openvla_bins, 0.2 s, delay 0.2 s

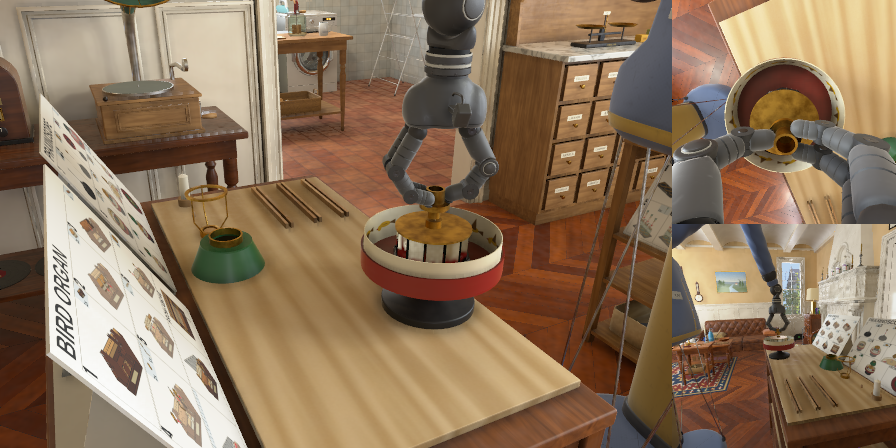R 144 -34 807, 0 91 42, -100 1 -4, 17, tips 0 -21 158, 15 17 160, -15 19 161. Camera 493, 0 -91 -42

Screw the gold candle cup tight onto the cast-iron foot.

128 128 127 128 197 160 2 128 129 127 128 128 128 128 128 128
